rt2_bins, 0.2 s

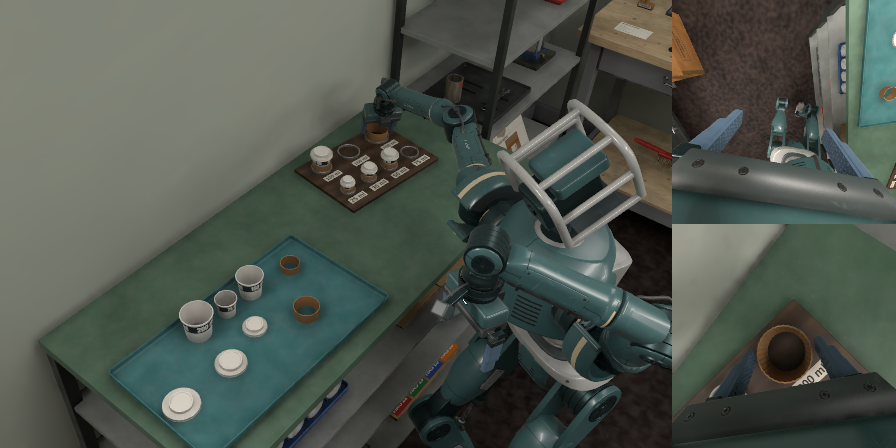R -58 -888 48, -10 -41 -90, -97 25 0, 81. L 377 176 428, 0 0 -100, 0 -100 0, 110. Base. Camera 955 790 1422, -34 -65 -67, -90 44 2

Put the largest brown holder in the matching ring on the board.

0 128 128 128 128 128 128 57 128 128 128 128 128 128 0 128 128 128
